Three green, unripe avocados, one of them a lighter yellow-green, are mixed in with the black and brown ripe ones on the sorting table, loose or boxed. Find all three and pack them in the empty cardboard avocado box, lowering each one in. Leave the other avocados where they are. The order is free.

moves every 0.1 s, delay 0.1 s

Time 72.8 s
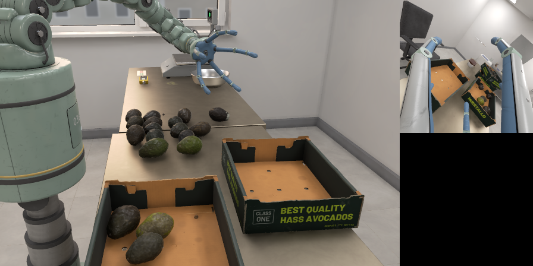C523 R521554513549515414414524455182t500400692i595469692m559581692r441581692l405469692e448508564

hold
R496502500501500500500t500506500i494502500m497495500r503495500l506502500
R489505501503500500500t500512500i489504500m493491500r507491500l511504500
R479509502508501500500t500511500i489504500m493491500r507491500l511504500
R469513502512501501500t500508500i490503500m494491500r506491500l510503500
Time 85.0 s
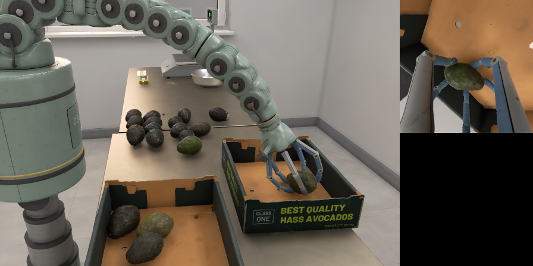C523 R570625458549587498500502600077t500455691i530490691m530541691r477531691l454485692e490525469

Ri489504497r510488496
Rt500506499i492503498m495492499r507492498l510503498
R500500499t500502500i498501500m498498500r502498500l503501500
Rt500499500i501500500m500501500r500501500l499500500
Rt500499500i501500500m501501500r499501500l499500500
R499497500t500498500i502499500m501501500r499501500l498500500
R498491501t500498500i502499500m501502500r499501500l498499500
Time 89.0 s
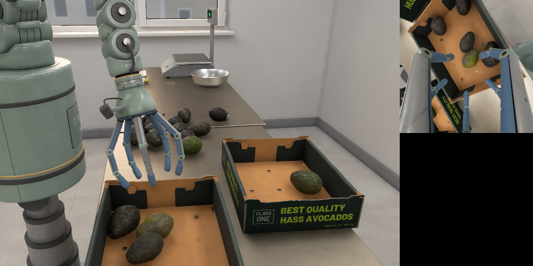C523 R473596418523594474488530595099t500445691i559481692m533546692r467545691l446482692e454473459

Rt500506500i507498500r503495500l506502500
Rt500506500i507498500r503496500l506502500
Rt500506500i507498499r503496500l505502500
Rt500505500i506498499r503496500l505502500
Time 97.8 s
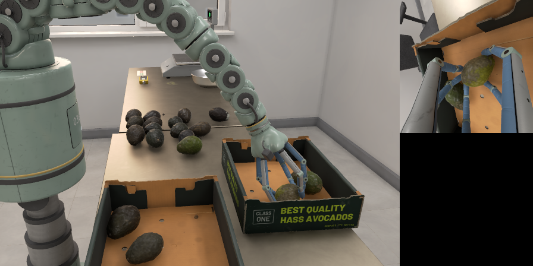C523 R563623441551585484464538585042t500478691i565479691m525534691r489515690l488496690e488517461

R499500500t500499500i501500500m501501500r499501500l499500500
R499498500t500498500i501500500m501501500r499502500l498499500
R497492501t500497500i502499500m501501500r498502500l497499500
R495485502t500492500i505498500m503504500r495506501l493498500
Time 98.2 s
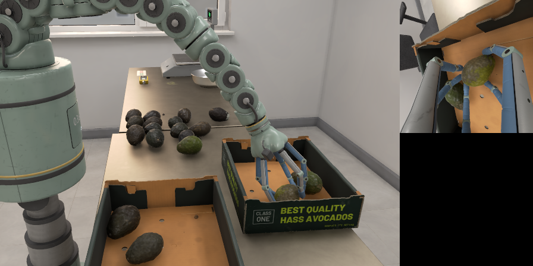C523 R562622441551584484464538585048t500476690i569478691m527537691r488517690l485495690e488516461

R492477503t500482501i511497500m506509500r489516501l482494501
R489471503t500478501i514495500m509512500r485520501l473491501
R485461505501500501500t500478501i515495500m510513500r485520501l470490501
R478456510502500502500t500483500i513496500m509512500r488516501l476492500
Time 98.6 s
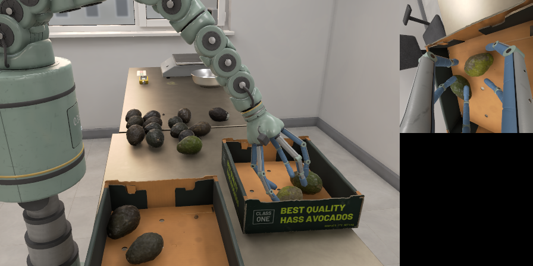C523 R558610443551584485464538585091t500452692i584473692m536549691r473537691l459487692e485502462

R473455515504501502500i507498500m505507500r493510500
R467460520505501503500i501500500m501502500
R462469527505501504500i497501500m498498500l498499500
R459477533506500505500i496501500m498497500
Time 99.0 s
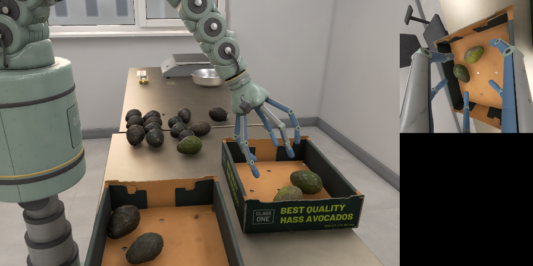C523 R547594449549586488464533587111t500442691i590471692m540555692r466547691l445482692e478486463

R459486537507500505500i496501500m497496500
R459491538508501505500i496501500m497496500
R458497538507501506500i496501500m497496500
R458499540508501506500i496501500m497496500
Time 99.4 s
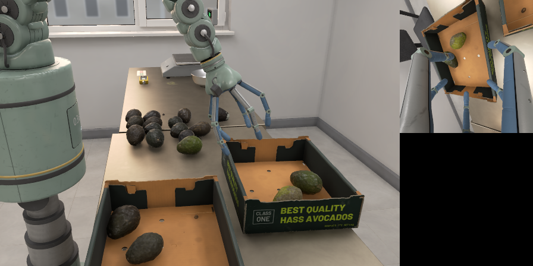C523 R529588465545589495464523590107t500442691i584473692m537551691r466547691l445482692e469473470

R459501539508500505500i496501500
R459500539508500505500i496501500
R458500539507500506500i496501500
R458501539507501506500i496501500
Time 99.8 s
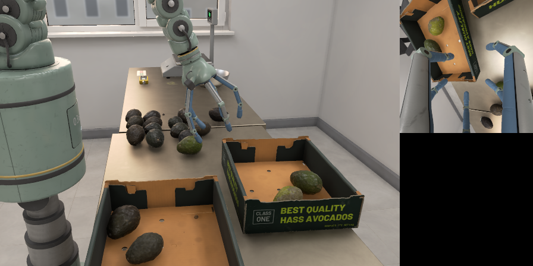C523 R511588482539592504464512592104t500442691i579474692m535548691r466547691l445482692e462468476

R459502539507501505500i496501500
R459504539507500505500i496501500
R460508539506500505500i496501500
R464512536505500504500i495501500
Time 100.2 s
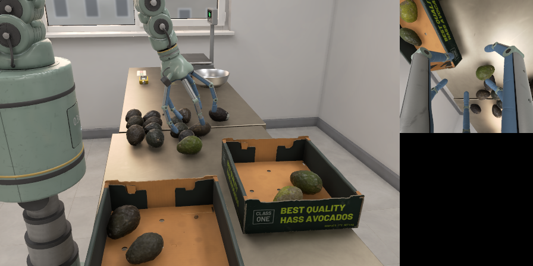C523 R494589498534593511464502593104t500442691i574476692m535548692r466547691l445482692e455465484

R474516529i495502500
R483518519502500502500i495501500
R493514510i496501500
R499509504i496501500
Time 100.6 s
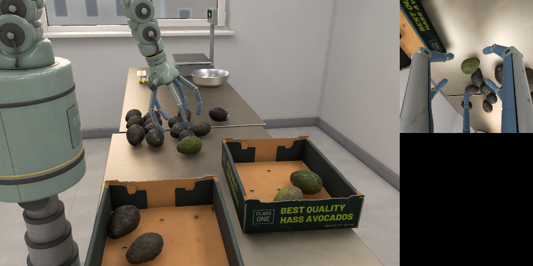C523 R484596510531594514465497594105t500441691i569478691m535548692r466547691l445482692e453469495

R500505500i496501500
Ri496501500
Ri495501500
Ri495502500
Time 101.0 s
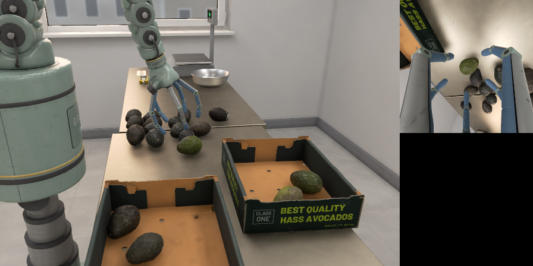C523 R484598510531594515465497593105t500441691i563479691m535548692r466547691l445482692e455471496

R500500500i495502500
R501504501t500497500i499500500m502502500r498503500l497499500
R503512503501500500500i499500500
R507523506
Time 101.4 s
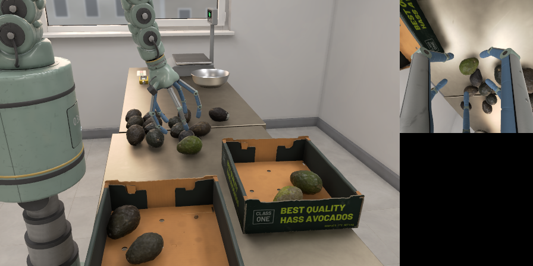C523 R484600510531594515465496593109t500439691i560481691m536549692r464549691l442481692e456474496

R510533508502501499500
R511538509502501498500
R511537508
R509532507
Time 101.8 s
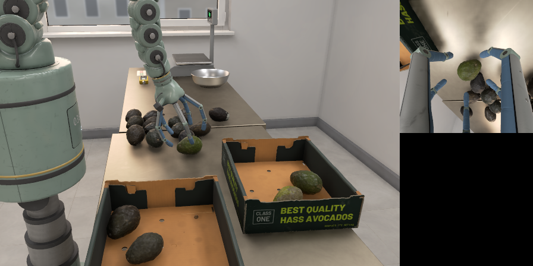C523 R489615514532593517465495594110t500439691i559481691m536550691r464550691l442481692e464489500

R509526506
R506519504
R504512502
R502506501
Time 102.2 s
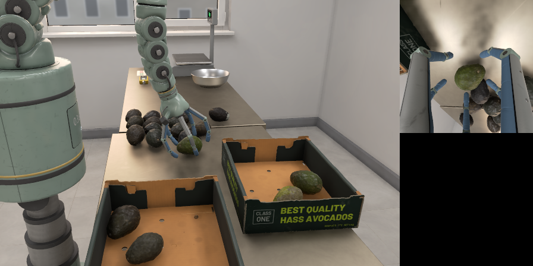C523 R492623516532593517465495594110t500439691i559481691m536550691r464550691l442481692e467496502

hold
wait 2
R500501500t500505500i495502500m497496500r503496500l505501500
hold
R501502500t500505500i495502500m497496500r503496500
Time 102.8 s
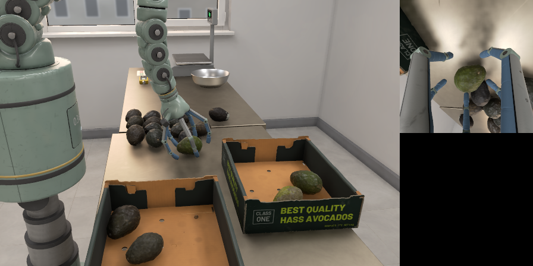C523 R492624516533593517465495594109t500440691i558481691m536549692r464549691l443481692e468498503

R501502500t500505500i495502500m497496500r503496500l505502500
R501502500i495502500m497496500r503496500
R501502500t500505500i495502500m497496500r503496500l505502500
Rt500505500i495502500m497496500r503496500l505502500
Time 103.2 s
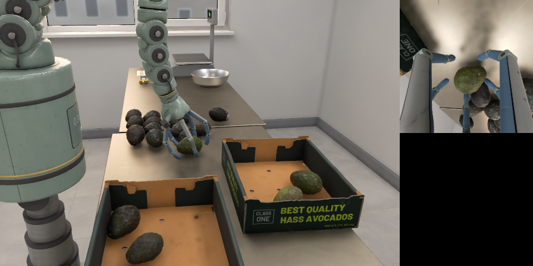C523 R492625516533593517465495594094t500447691i551484691m531543692r468544691l450484692e468499503

R500502500t500505500i495502500m497496500r500500501l505502500
R500502500t500505500i495502500m497496500r499501500l505502500
R500502500t500505500i495502500m497496500l505502500
R501502500t500504500i495502500m497496500l505502500
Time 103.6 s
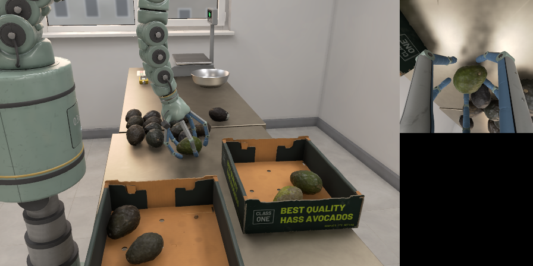C523 R493625516533593517465495594086t500453691i545485691m528539692r469543692l455485692e468500503

R501502500t500505500i495502500m497496500l505502500
Rt500505500i495502500m500500499l505502500
Rt500505500i495502500m501501500l505502500
Rt500505500i495502500l501500500
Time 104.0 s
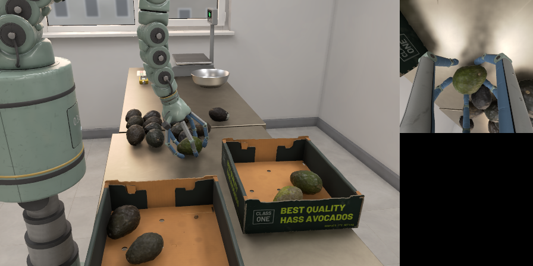C523 R493626516533593517465495594080t500459691i539487692m526536692r468544691l460487692e469500503

Rt500505500i495502500
Rt500505500i495502500
Rt500505500i500500499
Rt500505500i501500500
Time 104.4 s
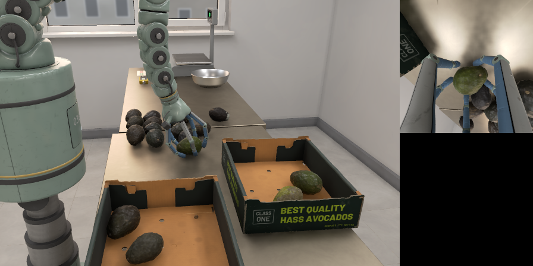C523 R493626516533593517465495594077t500466691i534489692m527538692r468544691l461487692e469500503

Rt500505500
Rt500505500
Rt500505500
Rt500501500
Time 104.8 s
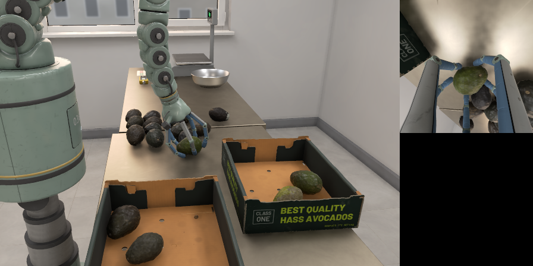C523 R493626516533593517465495594073t500472692i535488692m527538692r468544691l461487692e469500503

Rt500504499i493502499m496494499r504494500l507502499
Rt500507497i487504497m491488497r508489499l513504497
Rt500510496i486505496m490486497r509487498l515505496
Rt500509497
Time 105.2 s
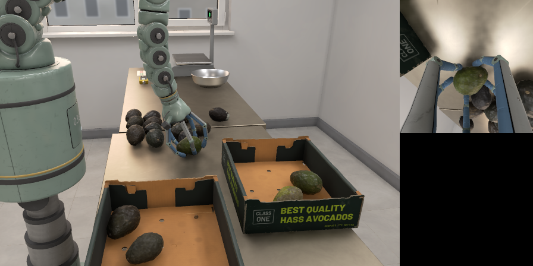C523 R493626516533593517465495594069t500474691i533489691m527537691r469542691l463488692e469500503

Ri489504497l513504497
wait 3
R500498500
R499493500
R499486500
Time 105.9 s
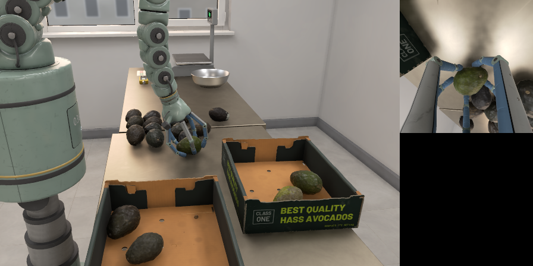C523 R493625516533593517465495594068t500475691i532490691m526536691r470541691l464488691e468499503

R500477500
R502469500
R502460499
R504453497
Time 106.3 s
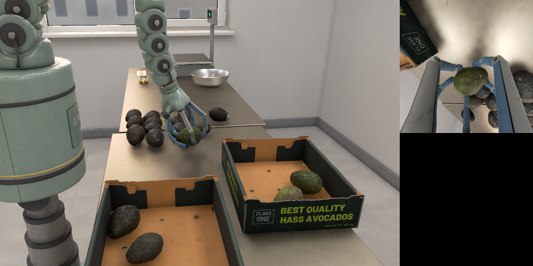C523 R493613516533593517465495594068t500475691i531490691m526536691r470541691l464488691e464487501

R508456491
R515464488
R515477487
R512487490
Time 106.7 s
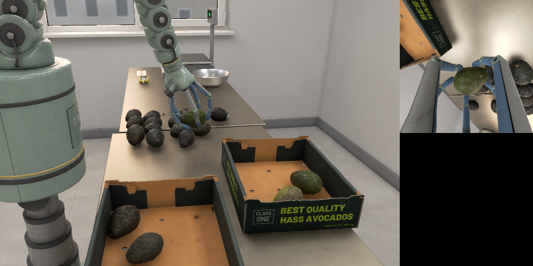C523 R497598512533593517465495594068t500475691i531490691m526536691r470541691l464488691e461475494

R507495495
hold
hold
hold
R506498495
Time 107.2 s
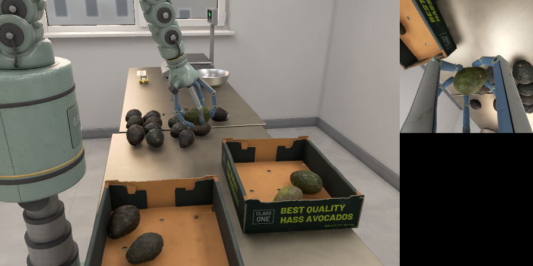C523 R500596510533593517465495594068t500475691i531490691m526536691r470541691l464488691e461473490

R514497489499500499500
R524495481497500498500
R532494476495500498500
R540492472494501497500
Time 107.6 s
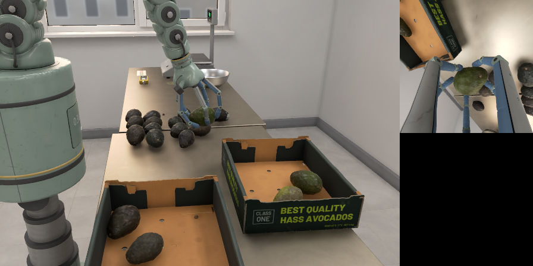C523 R507595504534593515465498594068t500475691i532490691m526536691r470541691l464488691e464473485

R543491469492501496500
R544491469491501495500
R544493468490501495500
R545498468490501494500
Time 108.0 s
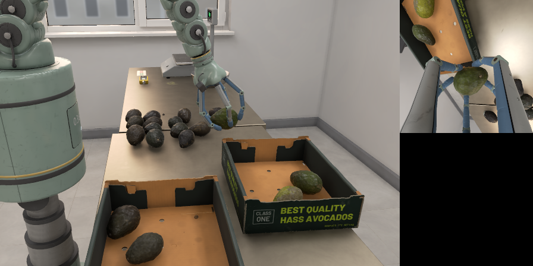C523 R525592490538592504466510594068t500475691i531490691m526536691r470541691l464488691e470474482

R544505470490501494500
R543515472490501495500t500507498i490504497m490488497l512505497
R539527476490501495500i490504497m490488497l512505497
R533537483492500495500i490504497m490488497l512505497
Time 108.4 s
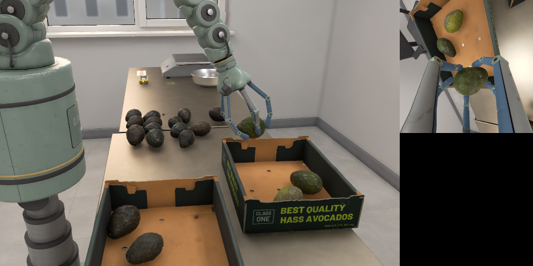C523 R541595478543590493468523592068t500475691i532490691m526536691r470541691l464488691e477481483

R524545491494500496500m490489497l512505497
R515545496496500497500m490489497l512505497
R509539500m490489497l512505497
R507527500m490489497l512505497
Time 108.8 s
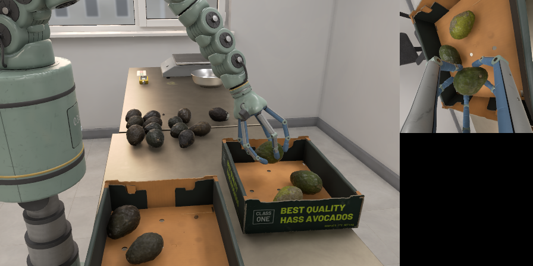C523 R552612472546587484470533589068t500475691i531490691m526536691r470541691l464488691e484502484

R505520500m490489497l512506497
R504514500m490489497l512506497
R501512500t500506498m490489497l512506497
R502506499m490489497l512506497
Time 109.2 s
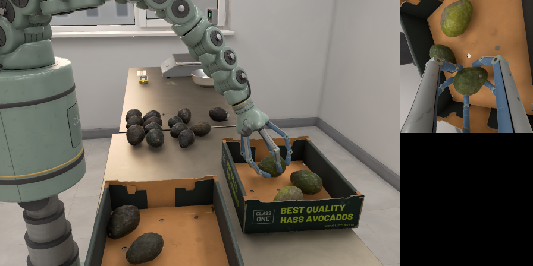C523 R555622471547587484470533589068t500475691i531490691m526536691r470541691l464488691e485514481

Rm490489497l512506497
Rm490489497l512506497
Rm490489497r509488497l512506497
Rm490489497l512506497
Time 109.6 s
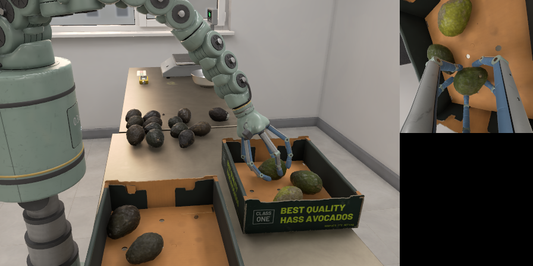C523 R555623471548586484470533589068t500475691i531490691m526536691r470541691l464488691e485514480

R499500500t500503499i495502499m495494499r504494499l506503499
R499501500t500501500i499500500m500500501r500500501l500500501
Rt500499500i501500500m501501500r499501500l499500500
R500499500t500498500i501500500m501501500r499501500l499500500
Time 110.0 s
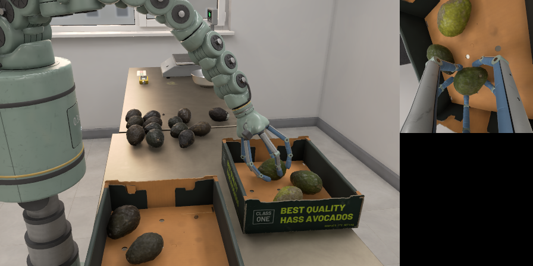C523 R555624471548586484470533589069t500475691i532490691m527537691r469542691l463488691e485515480

R499495500t500498500i502499500m501501500r499501500l498499500
R498489501t500497500i503499500m501502500r499502500l497499500
R496482502t500487500i509497500m505507500r495506500l492497500
R494477502t500480500i511496500m507509500r494509500l490497500
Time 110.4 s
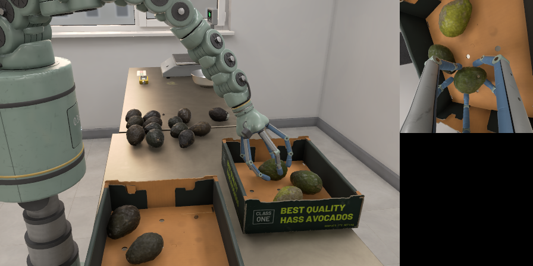C523 R555621471548586484470533589074t500472691i535489691m528539692r468544691l461487692e484512481

R492471502m505506500r496506500l493498500
R491461503m501501500r499501500l498499500
R486455504t500497501m499498500r502498500l501500500
R483451505m498497500r502497500
